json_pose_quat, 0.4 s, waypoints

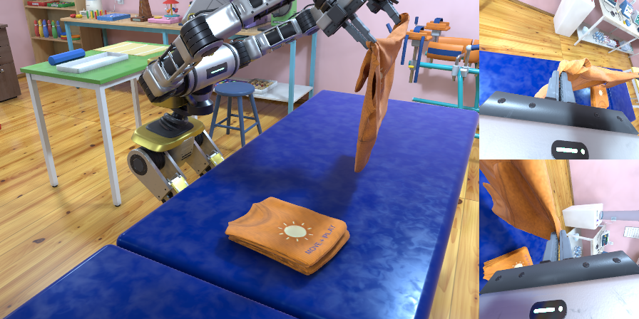R 631 -123 418, 74 5 -67, 66 4 75, 5. L 608 255 418, 70 -38 -61, -24 -92 30, 4. Base. Camera 924 -1173 615, -48 77 -43, 85 52 -1
{"right": {"position": [0.631, -0.123, 0.418], "rotation": [0.278, 0.624, 0.666, 0.299], "gripper": 0.005}, "left": {"position": [0.608, 0.255, 0.418], "rotation": [0.191, 0.895, -0.047, 0.401], "gripper": 0.004}, "base": [0.000, 0.000, 0.000]}

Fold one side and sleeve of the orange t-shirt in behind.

{"right": {"position": [0.630, -0.123, 0.414], "rotation": [0.278, 0.624, 0.669, 0.293], "gripper": 0.006}, "left": {"position": [0.607, 0.257, 0.414], "rotation": [0.191, 0.897, -0.046, 0.397], "gripper": 0.005}}
